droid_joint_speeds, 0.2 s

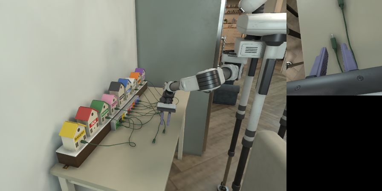R joints -74 98 114 128 -64 -94 -150, 586 212 49, -2 54 -84, 100 5 1, 28. Torso joints 667. Base. Camera 381 1132 642, 32 -86 -40, -94 -33 -3

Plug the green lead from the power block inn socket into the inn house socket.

[-0.01, -0.03, 0.06, -0.01, 0.06, 0.03, 0.00, 0.75, 0.007, 0.000, 0.000, 0.00]
